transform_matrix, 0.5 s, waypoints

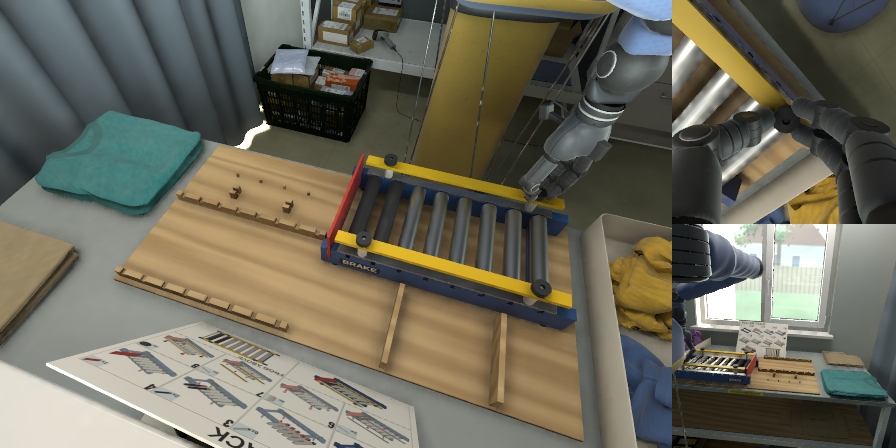R 553 66 134, 0 0 -100, -63 78 0, 16, tips 0 -21 176, 15 17 178, -15 19 178. Base. Camera 1105 -225 653, -57 -14 -81, -24 97 0
matrix: -0.775 -0.631 0.002 0.553 -0.631 0.775 0.004 0.066 -0.004 0.002 -1.000 0.134; gripper: 0.016; thumb: 0.000 -0.021 0.176; index: 0.015 0.017 0.178; middle: -0.015 0.019 0.178
base: 0.000 0.000 0.000

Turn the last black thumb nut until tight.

matrix: -0.997 -0.077 0.002 0.550 -0.077 0.997 0.003 0.067 -0.002 0.003 -1.000 0.135; gripper: 0.002; thumb: 0.000 -0.001 0.167; index: 0.015 0.002 0.171; middle: -0.015 0.002 0.171
